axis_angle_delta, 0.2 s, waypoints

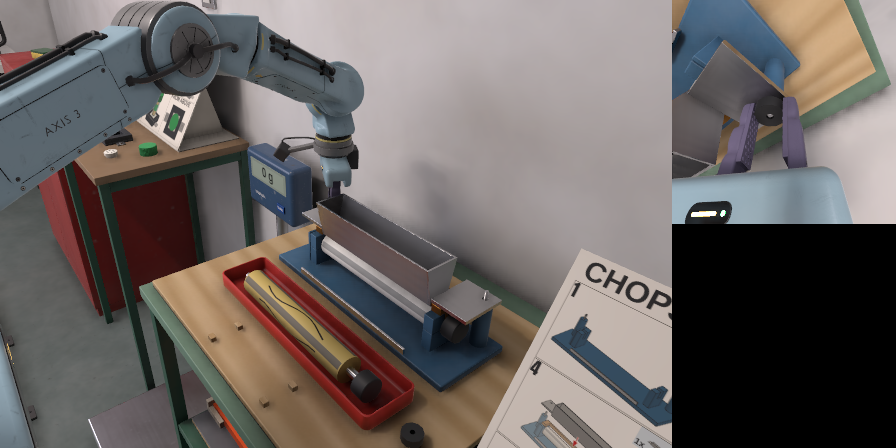R 728 184 115, 0 0 -100, 50 86 0, 25. Base. Camera 213 -495 533, 53 69 -49, 79 -61 1

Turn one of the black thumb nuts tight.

position: 0.4 -0.5 0.0; rotation: 0.00 0.00 -1.00 28.0; gripper: 0.0
base: 0.0 0.0 0.0
